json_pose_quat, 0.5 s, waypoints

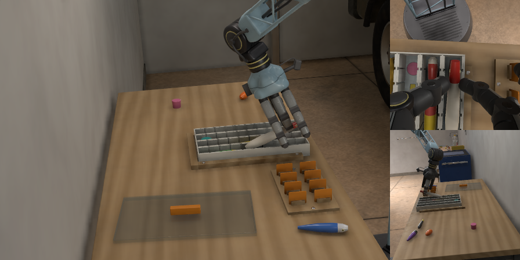R 456 -58 93, -33 18 -93, 40 92 3, 11, tips 0 -19 175, 30 95 176, 0 15 177, -30 95 177. Camera 1320 1208 723, -39 -84 -38, -89 45 -7
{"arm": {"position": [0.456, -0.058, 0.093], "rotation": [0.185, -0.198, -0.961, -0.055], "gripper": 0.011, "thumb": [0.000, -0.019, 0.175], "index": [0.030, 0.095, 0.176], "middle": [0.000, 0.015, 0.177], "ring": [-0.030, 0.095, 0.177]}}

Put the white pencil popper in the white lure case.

{"arm": {"position": [0.455, -0.058, 0.064], "rotation": [0.180, -0.198, -0.962, -0.052], "gripper": 0.013, "thumb": [0.000, -0.020, 0.175], "middle": [0.000, 0.016, 0.177], "ring": [-0.030, 0.094, 0.177]}}
